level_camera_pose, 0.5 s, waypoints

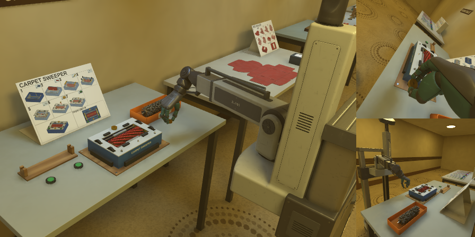R 21 794 1450, 0 100 2, -77 1 -64, 22, tips 15 29 122, 24 66 122, 6 66 123, -8 28 65, -17 31 57. Base. Camera 912, 4 48 88, 100 -8 0
R505699613500600502423501436022t500500500i500500500m500500500r500500500l500500500 B500500500

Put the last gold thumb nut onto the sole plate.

R480699588497600502453501412007t501509497i500497499m500494498r500500498l501499502
